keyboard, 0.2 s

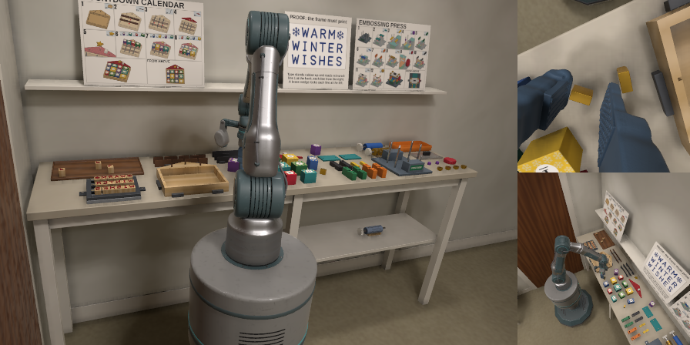R -6 557 1336, -1 100 -1, -95 -1 31, 31. Base. Camera 609, 3 38 92, 100 -9 0

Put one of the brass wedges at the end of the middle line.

> d5 f3 w1 i1 e1
